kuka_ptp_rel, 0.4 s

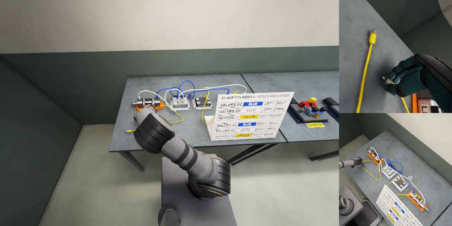R joints -70 46 -40 105 -76 -30 65, 442 329 872, 17 -7 -98, 38 92 0, 12, tips 13 28 105, 20 53 105, 5 51 106. Torso joints 581. Base. Camera 12 156 1544, 59 -3 -81, -6 -100 0

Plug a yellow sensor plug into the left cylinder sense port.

GRIP(0.0)
SET_thumb({thumb_x 0.4, thumb_y 5.9, thumb_z -2.1})
SET_index({index_x 0.0, index_y -1.6, index_z 0.0})
SET_middle({middle_x 0.0, middle_y -2.0, middle_z -1.6})
